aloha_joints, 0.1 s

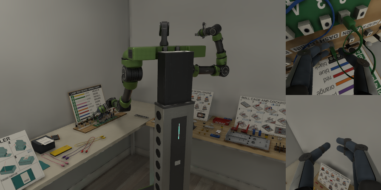R joints 92 78 125 105 -93 114, 299 -550 821, 86 -50 -13, -49 -87 8, 15, tips 0 -16 145, 12 16 147, -12 15 147. L joints -4 31 55 -68 -89 -58, 693 346 45, 33 48 -82, -31 87 39, 22, tips 0 21 146, 12 -18 146, -12 -19 147. Torso joints 604. Base. Camera -1254 802 804, 86 -43 -26, -45 -89 -1
[-0.075, 0.535, 0.964, -1.184, -1.560, -1.011, 0.18, 0.000, 0.021, 0.146, 0.012, -0.018, 0.146, -0.012, -0.019, 0.147, 1.609, 1.368, 2.174, 1.828, -1.628, 1.986, 0.12, 0.000, -0.016, 0.145, 0.012, 0.016, 0.147, -0.012, 0.015, 0.147, 0.604, 0.000, 0.000, 0.000]

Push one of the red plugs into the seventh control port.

[-0.086, 0.512, 1.047, -1.184, -1.593, -1.063, 0.17, 0.000, 0.020, 0.146, 0.012, -0.018, 0.146, -0.012, -0.019, 0.146, 1.610, 1.368, 2.174, 1.828, -1.628, 1.986, 0.12, 0.000, -0.016, 0.145, 0.012, 0.016, 0.147, -0.012, 0.015, 0.147, 0.604, 0.000, 0.000, 0.000]
